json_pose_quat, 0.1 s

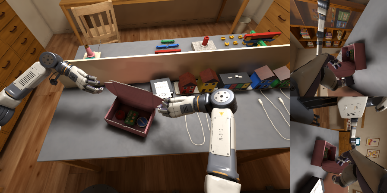R 636 -313 179, 51 55 -66, -70 71 4, 40, tips 15 20 124, 24 75 125, 6 74 125, -10 40 66, -21 39 59. L 654 40 177, 48 -55 -69, 69 71 -8, 40, tips 15 -19 125, 24 -75 125, 6 -74 125, -10 -40 66, -21 -39 60. Base. Camera 335 -335 696, 51 21 -83, 30 -95 -5
{"right": {"position": [0.636, -0.313, 0.179], "rotation": [0.372, -0.339, 0.847, 0.174], "gripper": 0.040, "thumb": [0.015, 0.020, 0.124], "index": [0.024, 0.075, 0.125], "middle": [0.006, 0.074, 0.125], "ring": [-0.010, 0.040, 0.066], "little": [-0.021, 0.039, 0.059]}, "left": {"position": [0.654, 0.040, 0.177], "rotation": [0.352, 0.330, 0.857, -0.183], "gripper": 0.040, "thumb": [0.015, -0.019, 0.125], "index": [0.024, -0.075, 0.125], "middle": [0.006, -0.074, 0.125], "ring": [-0.010, -0.040, 0.066], "little": [-0.021, -0.039, 0.060]}, "base": [0.000, 0.000, 0.000]}

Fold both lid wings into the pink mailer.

{"right": {"position": [0.638, -0.309, 0.173], "rotation": [0.370, -0.372, 0.834, 0.169], "index": [0.024, 0.075, 0.126]}, "left": {"position": [0.659, 0.039, 0.174], "rotation": [0.358, 0.406, 0.820, -0.187]}}
